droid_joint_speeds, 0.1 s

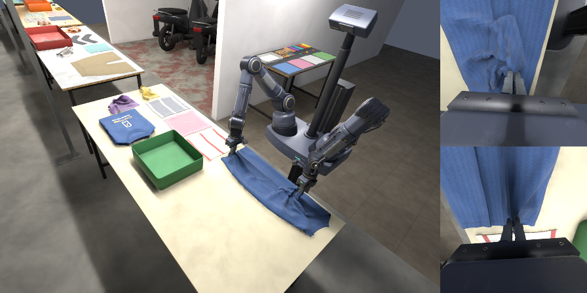R joints 8 40 -3 117 -45 26 -58, 396 -247 63, 0 0 -100, 100 0 0, 5. L joints 2 34 -2 133 -61 22 -35, 321 207 83, 0 0 -100, -100 1 0, 4. Torso joints 585. Base. Camera 1233 512 1045, -53 -55 -64, -76 64 8

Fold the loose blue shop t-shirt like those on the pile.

[0.04, -0.08, 0.09, -0.05, 0.09, 0.14, -0.10, 0.96, 0.21, -0.23, 0.35, -0.18, 0.49, 0.39, -0.51, 1.00, 0.000, 0.000, 0.000, 0.00]
